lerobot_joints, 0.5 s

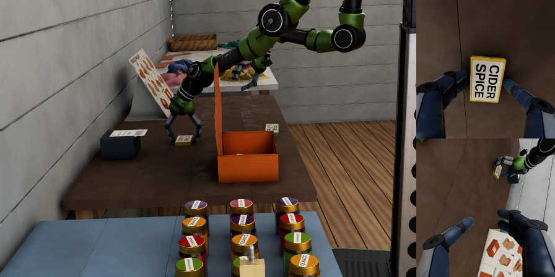R joints 24 -2 102 13 -95 -67, 516 -274 936, 57 57 -59, 42 42 81, 42, tips 0 -30 145, 12 29 147, -12 29 147. L joints -19 37 27 -33 -32 -130, 670 53 797, 0 0 -100, 99 14 0, 62, tips 0 40 145, 12 -40 147, -12 -40 147. Torso joints 738. Base. Camera 167 1892 1326, 21 -94 -27, -98 -21 -5
{"right_j1.pos": 24.0, "right_j2.pos": -2.2, "right_j3.pos": 102.1, "right_j4.pos": 12.7, "right_j5.pos": -94.5, "right_j6.pos": -67.4, "right_grip.pos": 33, "right_thumb_x.pos": 0.0, "right_thumb_y.pos": -29.9, "right_thumb_z.pos": 145.4, "right_index_x.pos": 11.5, "right_index_y.pos": 29.0, "right_index_z.pos": 146.6, "right_middle_x.pos": -11.5, "right_middle_y.pos": 28.9, "right_middle_z.pos": 146.6, "left_j1.pos": -18.8, "left_j2.pos": 37.0, "left_j3.pos": 27.5, "left_j4.pos": -33.1, "left_j5.pos": -31.9, "left_j6.pos": -130.0, "left_grip.pos": 50, "left_thumb_x.pos": 0.0, "left_thumb_y.pos": 39.6, "left_thumb_z.pos": 145.3, "left_index_x.pos": 11.5, "left_index_y.pos": -39.7, "left_index_z.pos": 146.6, "left_middle_x.pos": -11.5, "left_middle_y.pos": -40.2, "left_middle_z.pos": 146.6, "t1.pos": 737.8, "forward.pos": 0.0, "left.pos": 0.0, "turn_left.pos": 0.0}

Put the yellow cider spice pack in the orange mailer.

{"right_j1.pos": 24.0, "right_j2.pos": -2.1, "right_j3.pos": 102.1, "right_j4.pos": 12.7, "right_j5.pos": -94.5, "right_j6.pos": -67.4, "right_grip.pos": 33, "right_thumb_x.pos": 0.0, "right_thumb_y.pos": -29.2, "right_thumb_z.pos": 145.5, "right_index_x.pos": 11.5, "right_index_y.pos": 29.5, "right_index_z.pos": 146.5, "right_middle_x.pos": -11.5, "right_middle_y.pos": 29.1, "right_middle_z.pos": 146.5, "left_j1.pos": -18.8, "left_j2.pos": 37.0, "left_j3.pos": 27.4, "left_j4.pos": -33.3, "left_j5.pos": -31.9, "left_j6.pos": -129.8, "left_grip.pos": 40, "left_thumb_x.pos": 0.0, "left_thumb_y.pos": 33.3, "left_thumb_z.pos": 145.5, "left_index_x.pos": 11.5, "left_index_y.pos": -34.7, "left_index_z.pos": 146.6, "left_middle_x.pos": -11.5, "left_middle_y.pos": -34.5, "left_middle_z.pos": 146.7, "t1.pos": 737.7, "forward.pos": 0.1, "left.pos": -0.1, "turn_left.pos": 0.0}
